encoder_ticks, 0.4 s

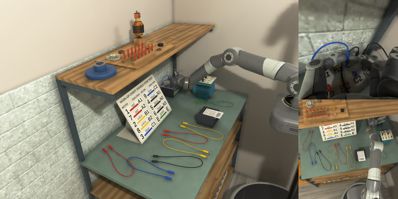R joints 22 78 10 58 36 -41 67, 944 -338 110, 82 -51 -27, -51 -86 9, 4, tips 0 -16 159, 30 124 158, 0 11 161, -30 125 157. Torso joints 850. Base. Camera 160 1200 910, 47 -73 -49, -86 -51 -6
2298,2937,2166,2713,2460,1581,2813,4,0,-16,159,30,124,158,0,11,161,-30,125,157,850,0,0,2048

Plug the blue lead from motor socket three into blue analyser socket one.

2297,2930,2165,2722,2464,1580,2811,18,0,-21,157,30,126,155,0,21,159,-30,126,155,849,0,0,2048
